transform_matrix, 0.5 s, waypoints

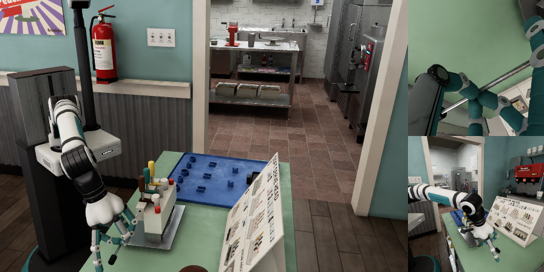R 812 -211 121, 32 21 -92, 75 53 38, 3, tips 0 -8 132, 89 -29 145, 6 8 134, -7 8 134, -90 -29 145. Camera 1489 -605 756, -64 66 -39, 72 70 1
matrix: -0.576 0.754 0.316 0.812 0.817 0.535 0.215 -0.211 -0.007 0.382 -0.924 0.121; gripper: 0.003; thumb: 0.000 -0.008 0.132; index: 0.089 -0.029 0.145; middle: 0.006 0.008 0.134; ring: -0.007 0.008 0.134; little: -0.090 -0.029 0.145

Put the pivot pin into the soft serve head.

matrix: -0.583 0.753 0.304 0.805 0.812 0.538 0.225 -0.202 0.006 0.379 -0.926 0.119; gripper: 0.000; thumb: 0.000 -0.002 0.126; index: 0.089 -0.028 0.145; middle: 0.001 0.001 0.127; ring: -0.002 0.001 0.127; little: -0.089 -0.029 0.145
